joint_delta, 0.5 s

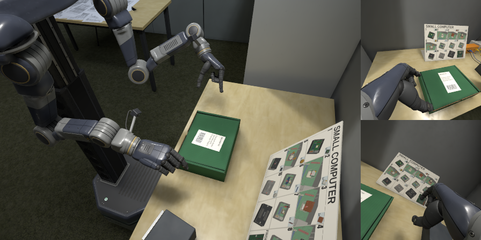R joints -21 -11 26 117 12 -39 2, 492 -220 176, 51 11 -85, 86 -11 50, 32, tips 15 15 124, 15 79 125, 7 43 74, -10 40 66, -21 39 60. L joints -13 17 38 101 36 -91 -4, 490 169 181, -1 -64 -77, -100 0 2, 57, tips 15 4 124, 15 -93 127, 7 -44 74, -9 -40 66, -21 -39 59. Torso joints 661. Base. Camera 688 -553 786, -30 62 -73, 93 35 -9

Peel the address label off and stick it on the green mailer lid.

R500500500500500500500500t500500500m500500500r500500500l500500500 L514507503500502482491501t500500500i500496498m500500500r500500500l500500500 B500500500
